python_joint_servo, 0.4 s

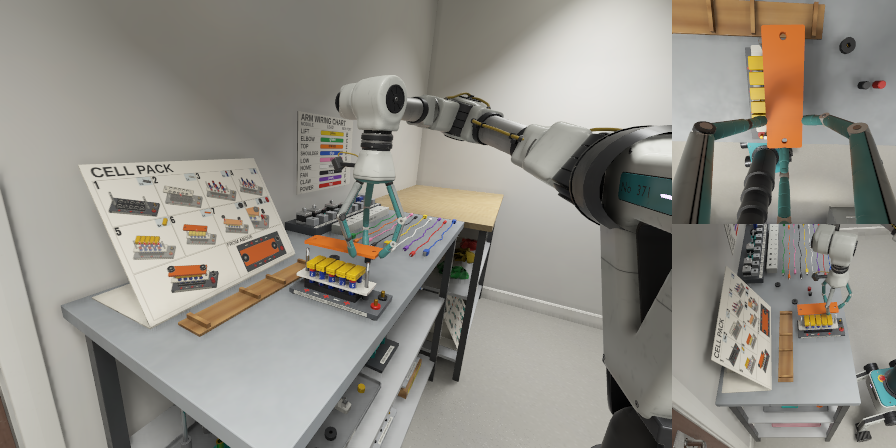R joints 124 55 -106 118 -74 90 8, 426 -182 109, 1 -2 -100, -60 -80 1, 55, tips 0 -35 199, 31 18 199, -26 15 199. Torso joints 258. Base. Camera 278 393 325, 35 -90 -27, -93 -37 5
arm.servo_j([2.172, 0.961, -1.845, 2.067, -1.298, 1.568, 0.144])
arm.gripper.move(0.055)
arm.move_thumb(0.000, -0.035, 0.199)
arm.move_index(0.031, 0.018, 0.199)
arm.move_middle(-0.026, 0.015, 0.199)
torso.move(0.258)
base.move(0.000, 0.000, 0.000)

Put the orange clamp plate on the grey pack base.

arm.servo_j([2.171, 0.874, -1.853, 2.057, -1.288, 1.527, 0.217])
arm.gripper.move(0.040)
arm.move_thumb(0.000, -0.022, 0.196)
arm.move_index(0.014, 0.006, 0.195)
arm.move_middle(-0.012, 0.008, 0.195)
